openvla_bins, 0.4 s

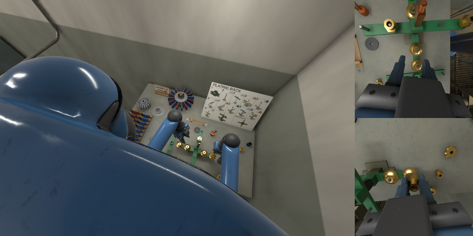R 259 217 771, 1 48 88, 96 23 -14, 25. L 50 133 769, 28 62 73, -57 72 -39, 39. Base. Camera 1752, 0 -48 -88

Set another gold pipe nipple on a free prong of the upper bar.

91 63 131 126 132 136 37 104 164 116 128 116 104 105 128 128 128
